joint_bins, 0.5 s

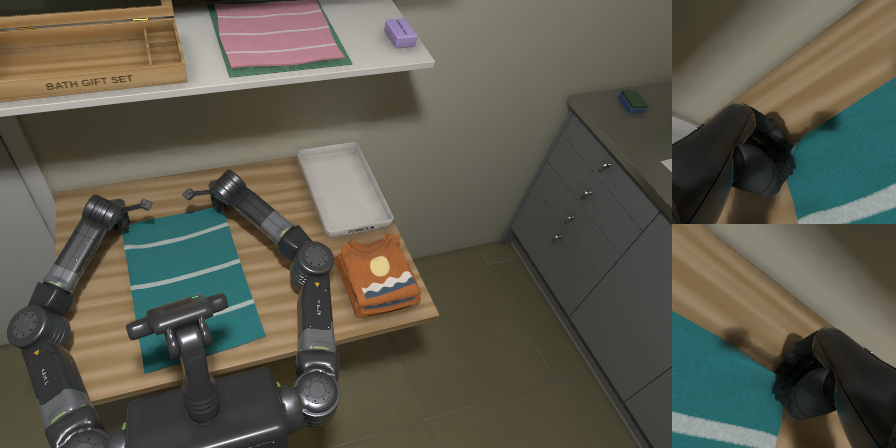R joints 112 18 -79 53 -114 69 -142, 784 -128 12, -1 5 -100, 100 0 -1, 1, tips 16 45 119, 20 61 123, 4 61 122, -12 64 122, -28 66 109. L joints 107 20 -68 59 57 -75 39, 772 135 13, -1 -5 -100, -100 -2 1, 0, tips 17 -45 119, 21 -60 124, 4 -60 123, -13 -61 122, -28 -63 109. Torso joints 85. Base. Camera -282 -35 1244, 58 -26 -77, -31 -95 9

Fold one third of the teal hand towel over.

127 131 127 135 127 129 132 0 128 130 128 128 125 128 128 125 128 128 125 128 128 125 128 127 130 128 133 127 127 130 0 128 125 127 128 132 127 128 132 127 128 130 128 128 131 128 128 128 128 128
